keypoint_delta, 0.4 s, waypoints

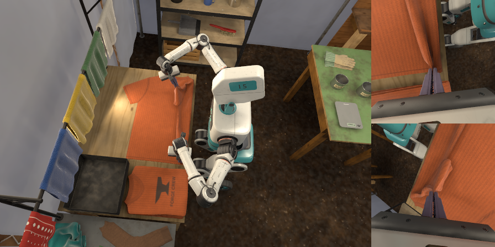R 12 1400 1014, 32 94 7, -92 33 -22, 3. L 49 1454 488, 5 100 -1, 100 -5 -8, 3. Base. Camera 2304, 5 89 45, 100 -6 0

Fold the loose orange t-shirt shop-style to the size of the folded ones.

R495513499507498505499501501 L502502500490501501499500501 B500500500
